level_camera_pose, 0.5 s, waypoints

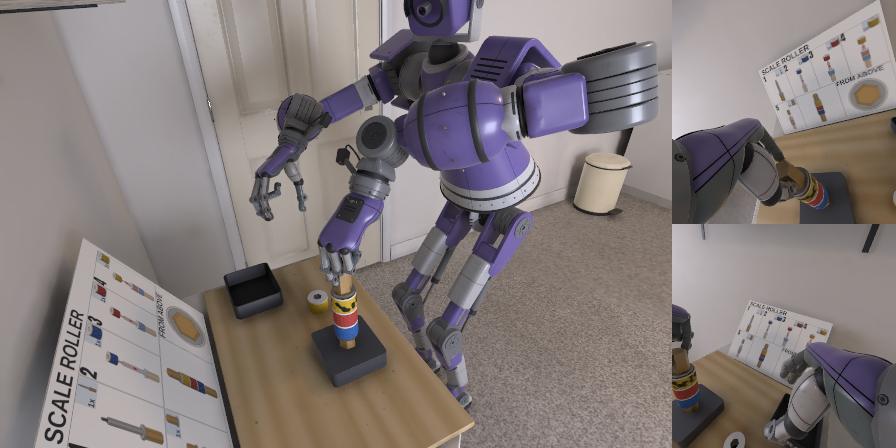R -131 372 692, 15 91 -39, -81 -11 -58, 64, tips 15 8 124, 24 86 125, 6 86 125, -10 40 66. L -15 394 497, 0 100 1, 62 -1 79, 12, tips 14 -28 124, 15 -65 125, 7 -44 63, -10 -43 56. Base. Camera 607, -3 51 86, 100 7 0
R467593423515591461419489442064t500500500i500500500m500500500r500500500 L496599374500600501562499579012t500500500i500500500m500500500r500500500 B500500500

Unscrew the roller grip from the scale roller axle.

L496598374500600500456500590000t503484495i502515496
